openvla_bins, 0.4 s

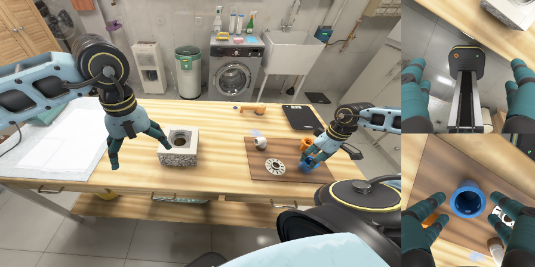R 442 98 601, 0 70 72, -89 33 -32, 59, tips 19 -38 131, 19 38 131, -19 38 131, -19 -38 131. L -154 42 397, 0 69 72, 89 -33 32, 112, tips 19 66 131, 19 -66 131, -19 -66 131, -19 66 131. Base. Camera 592, 0 -69 -72

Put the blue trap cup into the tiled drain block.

129 134 134 128 128 128 137 128 128 128 128 128 128 128 128 128 128 128 128 128 128 128 128 128 128 255 128 128 128 128 128 128 128 128 128 128 128 128 128 128 128
